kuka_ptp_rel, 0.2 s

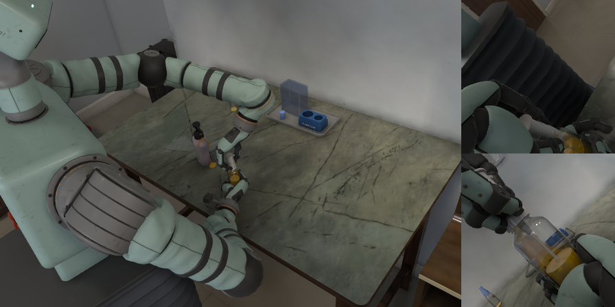R joints 34 18 -82 72 75 55 30, 427 79 89, 28 96 6, 96 -29 3, 0, tips -17 19 86, 17 30 66, 4 25 62. L joints 77 20 -79 65 151 -122 -83, 410 31 157, 0 0 -100, 100 -9 0, 13, tips 18 -26 104, 18 -53 105, 3 -50 104. Torso joints 304. Base. Camera -11 -693 887, 39 66 -64, 79 -60 -14

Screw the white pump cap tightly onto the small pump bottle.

R: GRIP(0.3)
L: PTP_REL {A1 0.01, A2 -0.03, A3 -0.01, A4 -0.05, A5 0.01, A6 -0.01, A7 0.00}
L: GRIP(0.0)
